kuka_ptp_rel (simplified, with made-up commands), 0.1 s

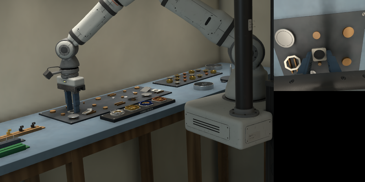R joints -50 46 84 0 49 130, 462 473 14, 0 0 -100, 98 18 0, 33. Torso joints 486. Camera -1034 1130 454, 82 -52 -23, -54 -84 -6

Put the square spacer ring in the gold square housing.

PTP_REL {A1 -0.01, A2 -0.82, A3 0.05, A4 0.00, A5 0.75, A6 0.01}
GRIP(30.3)
